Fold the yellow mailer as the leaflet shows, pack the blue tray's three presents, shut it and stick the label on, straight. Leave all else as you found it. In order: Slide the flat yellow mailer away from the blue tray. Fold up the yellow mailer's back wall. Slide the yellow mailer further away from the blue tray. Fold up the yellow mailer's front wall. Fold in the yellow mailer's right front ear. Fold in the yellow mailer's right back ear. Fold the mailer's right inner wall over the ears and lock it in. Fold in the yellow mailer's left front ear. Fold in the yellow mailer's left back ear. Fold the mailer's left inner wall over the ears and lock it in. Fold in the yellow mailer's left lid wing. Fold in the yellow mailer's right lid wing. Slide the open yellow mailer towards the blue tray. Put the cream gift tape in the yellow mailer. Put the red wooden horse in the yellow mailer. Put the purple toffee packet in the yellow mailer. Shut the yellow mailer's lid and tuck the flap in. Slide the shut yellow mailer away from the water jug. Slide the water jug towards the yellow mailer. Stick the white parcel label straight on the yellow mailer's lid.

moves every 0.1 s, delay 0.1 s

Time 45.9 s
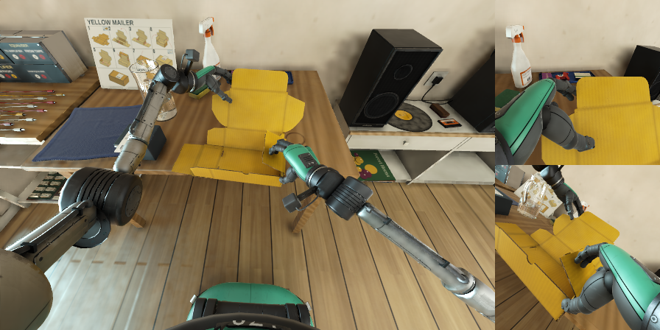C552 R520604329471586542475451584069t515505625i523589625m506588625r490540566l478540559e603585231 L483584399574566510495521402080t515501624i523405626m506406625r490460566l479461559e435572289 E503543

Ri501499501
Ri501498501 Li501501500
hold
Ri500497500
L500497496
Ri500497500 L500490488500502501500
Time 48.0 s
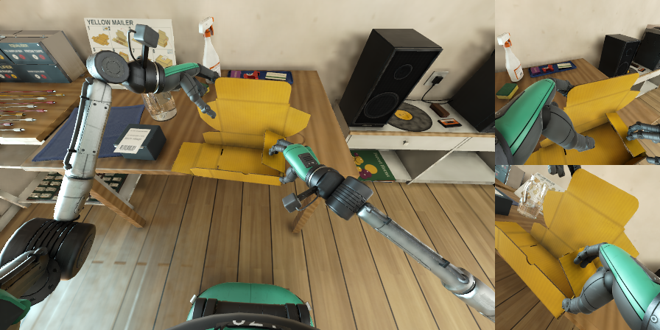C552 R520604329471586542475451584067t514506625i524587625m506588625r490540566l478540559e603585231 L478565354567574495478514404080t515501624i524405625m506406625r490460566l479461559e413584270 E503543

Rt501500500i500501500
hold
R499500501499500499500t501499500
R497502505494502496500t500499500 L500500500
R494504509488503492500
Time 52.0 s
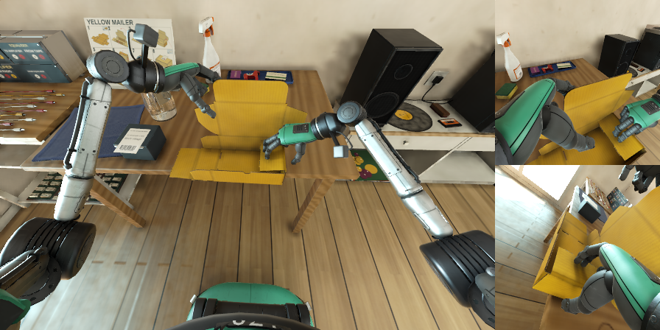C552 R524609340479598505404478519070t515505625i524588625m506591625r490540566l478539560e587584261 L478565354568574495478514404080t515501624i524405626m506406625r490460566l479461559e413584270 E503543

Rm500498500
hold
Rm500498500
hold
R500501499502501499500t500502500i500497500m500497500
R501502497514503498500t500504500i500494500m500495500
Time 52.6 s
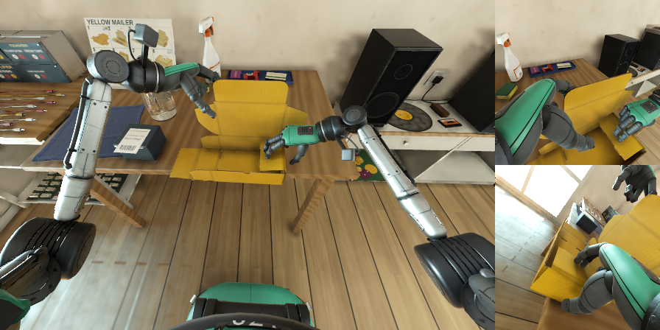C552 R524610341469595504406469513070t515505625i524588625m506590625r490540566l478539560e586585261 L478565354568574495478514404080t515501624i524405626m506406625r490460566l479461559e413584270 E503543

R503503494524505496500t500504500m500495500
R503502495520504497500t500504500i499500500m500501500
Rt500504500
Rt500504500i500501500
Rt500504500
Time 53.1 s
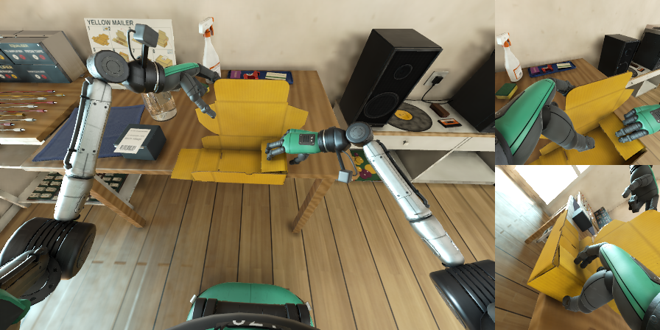C552 R524610341473592529406469511063t515510625i524587625m506588625r490540566l478539560e590588251 L478565354568574495478514404080t515501624i524405626m506406625r490460566l479461559e413584270 E503543

R498502500500500498500t500504500
R497502499500500497500
R496503500500500497500t500503500 Li500501499
R496504500499500497500t500503500 Li500501500
R497504500499500496500
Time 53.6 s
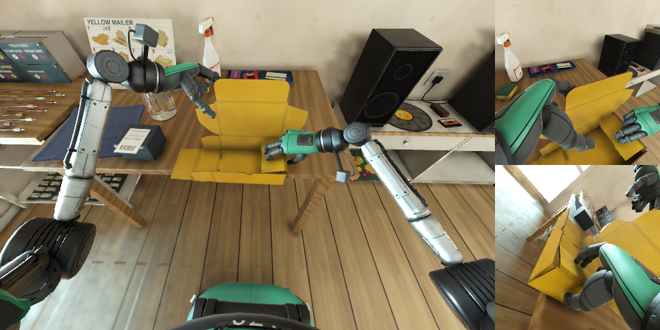C552 R524611341476592529405471511058t515515625i524587625m506589625r490540566l478539560e590588252 L478565354568574495478514404080t515501624i524405626m506406625r490460566l479461559e413584270 E503543

R498503500499500495500t500503500
R499503500500500494500
R500503500500500494500t499503500
R500503500499500493500
R500503500499500493500t500503500
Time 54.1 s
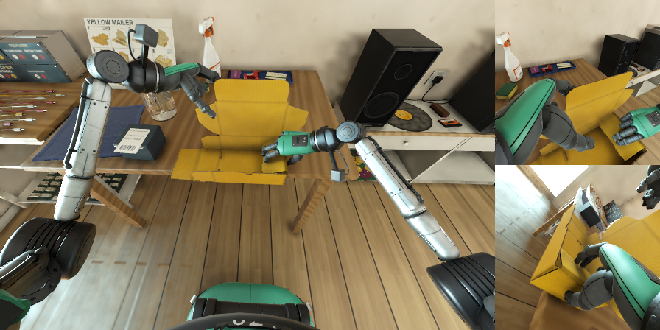C552 R523613341484595528403480511055t515519625i524587625m506589625r490540566l478539560e589587254 L478565354568574495478514404080t515501624i524405626m506406625r490460566l479461559e413584270 E503543

R501503500499500493500t500503500
R501503499499500493500t500503500
R502502500500500493500t500503500
R502502500500500493500t500503500
R502502500499500494500t500503500
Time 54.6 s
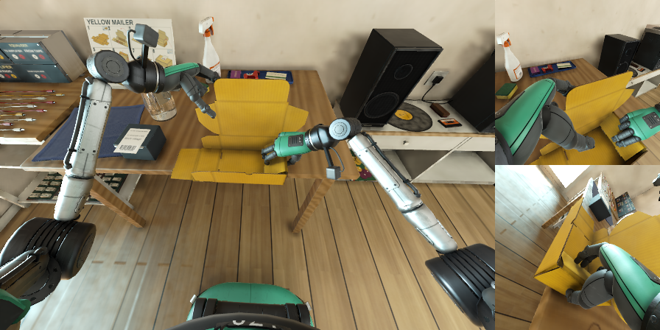C552 R524614341495596527401492511051t515523625i524588625m506589625r490540566l478539560e589585256 L478565354568574495478514404080t515501624i524405626m506406625r490460566l479461559e413584270 E503543

R502501500499500494500t500503500
R503501499499500495500t500503500
R503501499500500496500t500503500
R503501499500500497500t500503500
Rt500503500
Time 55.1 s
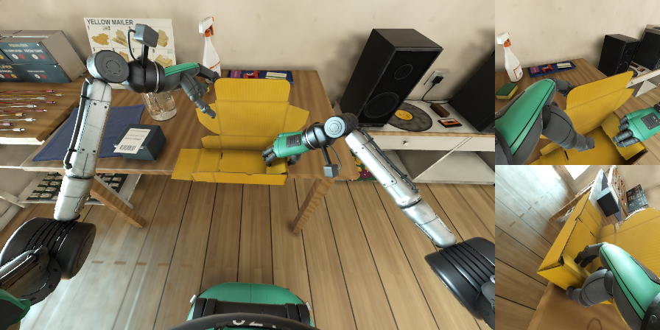C552 R526615340504597526401501511047t515527625i524588625m506589625r490540566l478539560e590584258 L478565354568574495478514404080t515501624i524405626m506406625r490460566l479461559e413584270 E503543

R501500500t500503500
R501500500500500499500t500503500
R501499500t500504498i500495500m500497500l501500499
R500498500t500505498m500496500r500500498
R500497500i500494500l501501498
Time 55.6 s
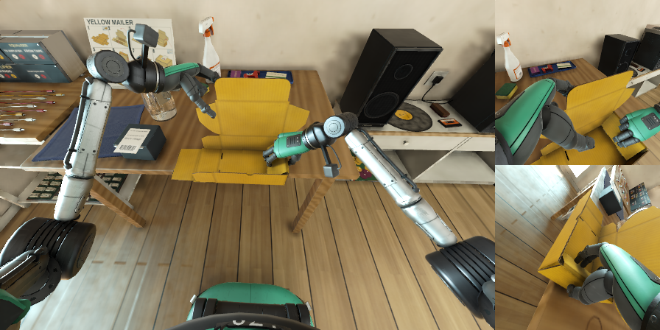C552 R526615340506596526401503511043t515530625i524589625m506589625r490540566l478539560e590584259 L478565354568574495478514404080t515501624i524405626m506406625r490460566l479461559e413584270 E503543

R500497500t500506499m500497500r500500498
R500497500t500507498i499495500r500501498l500501498
Rt500508498i499494501m500497500
R499498500t501510497i499493500m500496499r500501498
Rt501510497m500496499l500500499
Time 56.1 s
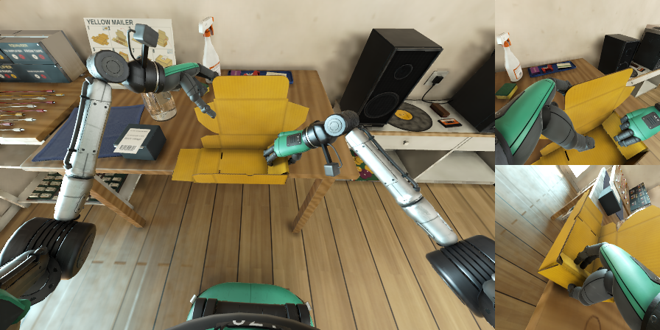C552 R526614340506596526401503511038t515532624i524585625m506585625r490541563l479540557e590583259 L478565354568574495478514404080t515501624i524405626m506406625r490460566l479461559e413584270 E503543

Rt501510497i500493500m500496499
Rt501509498i500493500m500496500r500500499l500500499
Rt501509498i500493500m500495500
Rt500510497i499492499m500495499l500500499
Rt500511496i499491499m500494499r499500499
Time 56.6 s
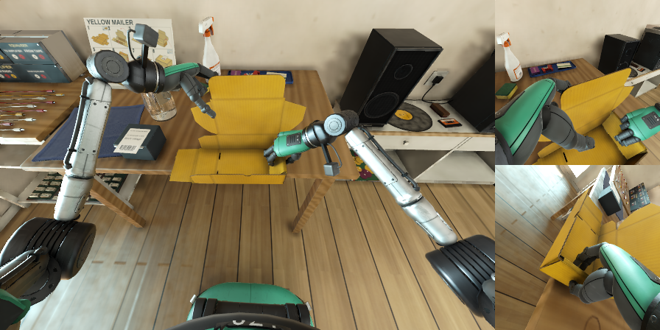C552 R526614340506596526401503511027t516538623i524581626m506580625r490541562l479540556e590583259 L478565354568574495478514404080t515501624i524406626m506406625r490460566l479461559e413584270 E503543

Rt500512496i499491499m500493499
R500499499t501511496i500492499m500494499r500500499l500500499
R500498498t501510497i500492499m500493499
Rt501511496i500491498m500493498r500501499
Rt501513495i499490498m500492498
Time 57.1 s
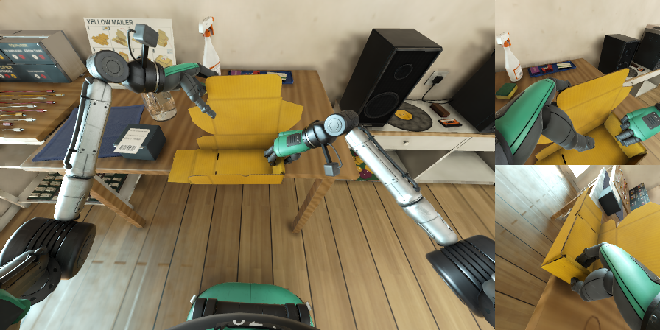C552 R526614340506596526401503511016t516544621i523575625m506576624r490541560l478540555e590583259 L478565354568574495478514404080t515501624i524406626m506406625r490460566l479461559e413584270 E503543

Rt501515494i499490498m500492498r500501499l501501499
Rt502516494i499490498m499491498
Rt502517493i499489498r500500499
Rt502518492i499488498m499490497 Lr499500500
Rt502519491i499487497m500489497l500500499
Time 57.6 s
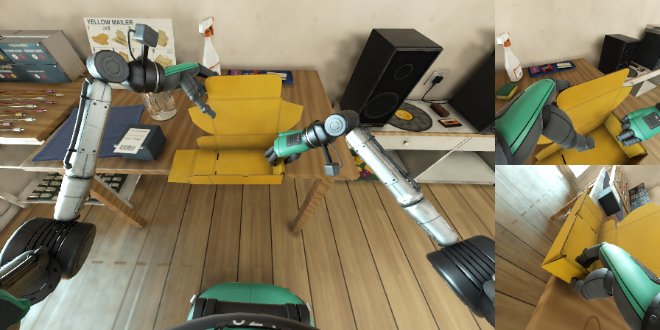C552 R526613340506596526401503511014t516545622i523573625m506574624r490542559l479541554e590583259 L478565354568574495478514404080t515501624i524406626m506406625r491460566l479461559e413584270 E503543

Rt502520491i499487497m500489497r500500499
Rt502521490i499487497m500489497
Rt502522489i499487496m500488496
R500498500t502523488i499486496m500488496r500500499
R500497500
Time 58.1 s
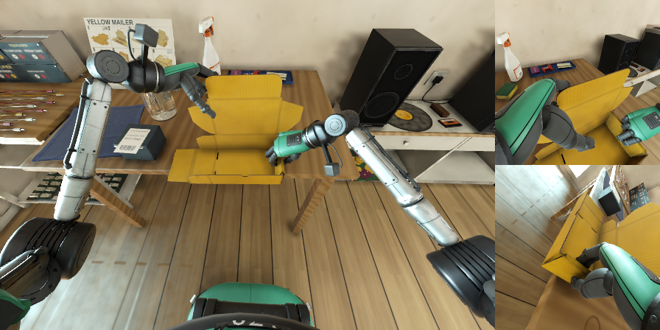C552 R526614340506596526401504511009t516546622i524570624m506571624r490542558l479541553e590583259 L478565354568574495478514404080t515501624i524406626m506406625r490460566l478461559e413584270 E503543

Rt502525487i498487497m499488496l500500499
Rt502526486i498487496r500501498
Rt502526485i498487496m499488495l500501499 Lr501499500
Rt502527485i499486496m500487495
Rt502528484i499485495
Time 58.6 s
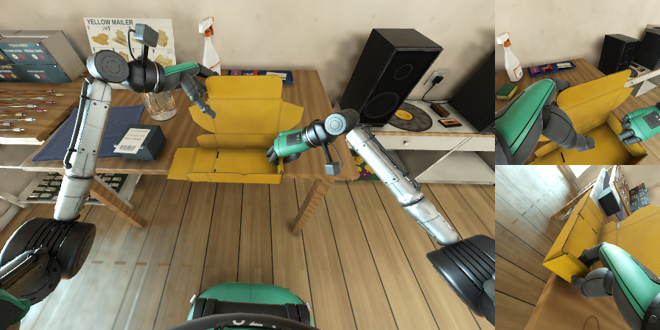C552 R526613340506596526401504511004t516548622i523567624m506568624r490543557l478541552e590583259 L478565354568574495478514404080t515501624i524406626m506406625r490460566l478461559e413584270 E503543

Li500500499r500501500
Rt502529484i498484495m499487495
hold
Rt502526485i498486495l500500499 Li500500501
R500502499t501520490i498489497m500490496r499500499 Li500500501
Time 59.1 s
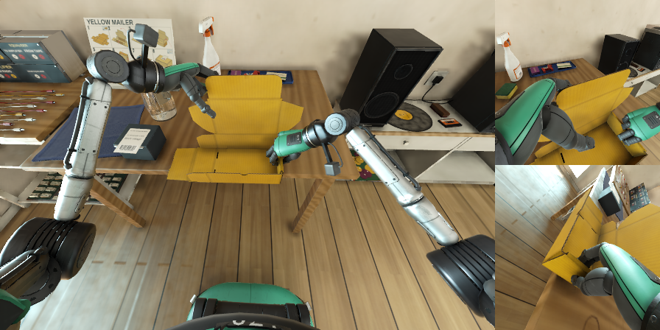C552 R526613340506596526401504511004t516549622i524567624m506568624r490543557l478542551e590583259 L478565354568574495478514404080t515501624i524406625m506406625r490460566l479461559e413584270 E503543

R500505499t500515493i499491498m500492498
R500507500t499512494i499492498m500494498
R500506500t499510495i500493498m499495498r500500499
R500507500t499509496i500494498m499496498
R500507500t499508497i500495499
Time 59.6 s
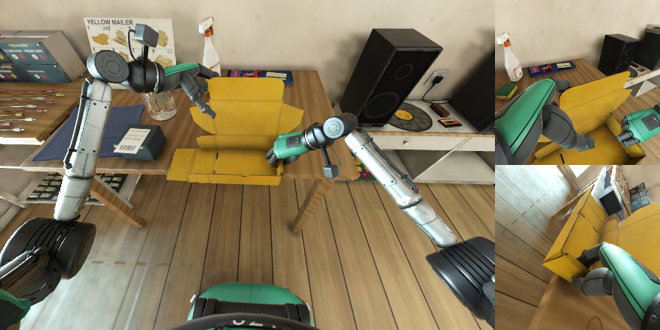C552 R526615340506596526401503511005t515548623i524567624m506568624r490543556l478542551e590584258 L478565354568574495478514404080t515501624i524406626m506406625r490460566l479461559e413584270 E503543

R501509499i499496499m500497499
R501511499
R501513499
R501514498t501509497i500497500m500498500
Rt503512495i500498500
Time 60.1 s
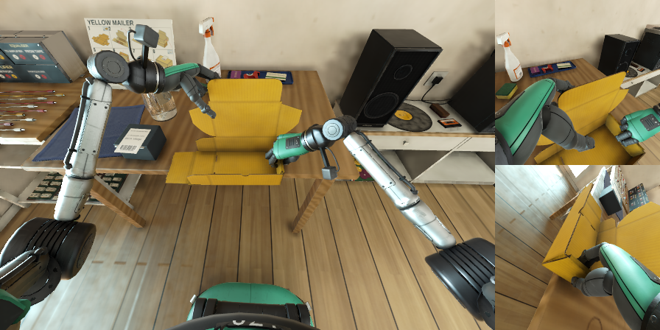C552 R526616341505596527401502511006t514546623i523566624m506568624r490544556l478542550e590584258 L478565354568574495478514404080t515501624i524405626m506406625r490460566l479461559e413584270 E503543

R502513497
Rt503512495 Li500500499
hold
R501512497 L499500502
R501506498499500499500t502511496 L490500512500496500500
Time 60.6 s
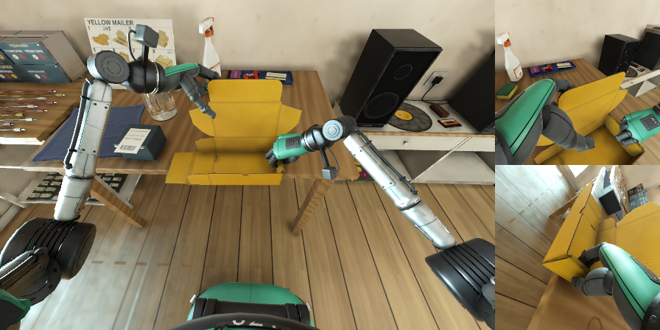C552 R526617341505596528401502511006t514547623i523566624m506568624r490544556l478542550e590584258 L478565354568574495478514404080t515501624i524405625m506406625r490460566l479461559e413584270 E503543

R501499499500500500500 L480500522500492500500
R508498499 L478498520i500501501
R517498499500501500500i499496499m500497499 L483496510
R524498498500502500500 L487495502
R525498498 L488495501500501500500
